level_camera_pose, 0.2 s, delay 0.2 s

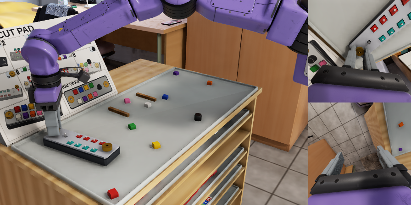R 371 241 1282, 0 100 0, -77 0 -63, 94. L -259 420 729, 0 100 0, 12 0 -99, 23. Base. Camera 469, 0 43 90, 100 1 0
R593560570500600500423500437094 L435605432500600500512500401023 B500500500

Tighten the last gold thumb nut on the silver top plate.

L435606432500600500419500442000
